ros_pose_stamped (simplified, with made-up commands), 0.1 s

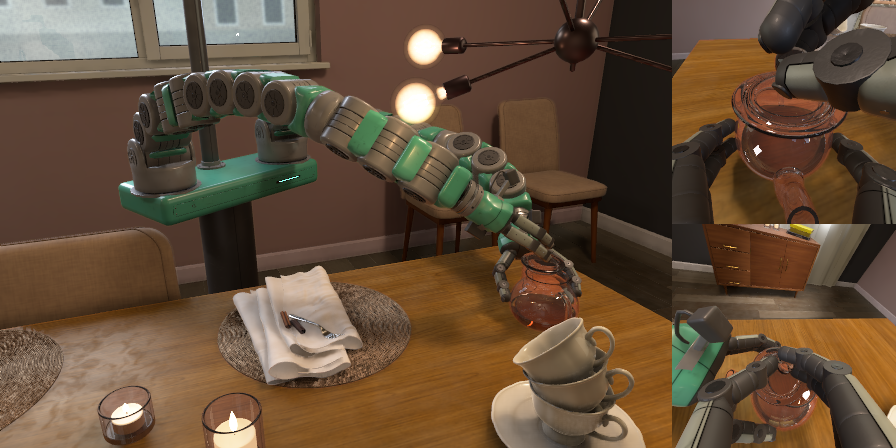R 1006 -53 129, 66 51 -56, 72 -65 26, 5, tips 0 -14 144, 12 2 144, -12 14 147. L 1009 -49 42, 57 -65 -50, -75 -66 0, 101, tips 0 59 147, 12 -59 147, -12 -58 147. Camera 1269 -859 467, -64 69 -34, 74 67 -3
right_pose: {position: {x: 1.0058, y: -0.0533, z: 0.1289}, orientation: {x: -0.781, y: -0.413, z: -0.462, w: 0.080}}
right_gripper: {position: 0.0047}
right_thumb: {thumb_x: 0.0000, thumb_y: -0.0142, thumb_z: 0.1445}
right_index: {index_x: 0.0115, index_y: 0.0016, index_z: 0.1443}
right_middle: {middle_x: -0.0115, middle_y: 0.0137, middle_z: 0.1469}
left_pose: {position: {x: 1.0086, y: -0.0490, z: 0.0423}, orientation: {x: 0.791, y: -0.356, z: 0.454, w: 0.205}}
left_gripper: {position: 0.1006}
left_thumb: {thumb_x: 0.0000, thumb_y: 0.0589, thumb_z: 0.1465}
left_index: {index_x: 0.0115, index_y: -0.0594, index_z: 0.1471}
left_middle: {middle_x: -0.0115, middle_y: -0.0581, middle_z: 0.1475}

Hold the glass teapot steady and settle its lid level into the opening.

right_pose: {position: {x: 1.0129, y: -0.0594, z: 0.1329}, orientation: {x: -0.781, y: -0.413, z: -0.462, w: 0.080}}
right_gripper: {position: 0.0000}
right_thumb: {thumb_x: 0.0000, thumb_y: -0.0075, thumb_z: 0.1412}
right_index: {index_x: 0.0115, index_y: 0.0008, index_z: 0.1436}
right_middle: {middle_x: -0.0115, middle_y: 0.0036, middle_z: 0.1435}
left_pose: {position: {x: 1.0086, y: -0.0490, z: 0.0418}, orientation: {x: 0.791, y: -0.356, z: 0.454, w: 0.205}}
left_gripper: {position: 0.0852}
left_thumb: {thumb_x: 0.0000, thumb_y: 0.0495, thumb_z: 0.1472}
left_index: {index_x: 0.0115, index_y: -0.0509, index_z: 0.1478}
left_middle: {middle_x: -0.0115, middle_y: -0.0509, middle_z: 0.1480}
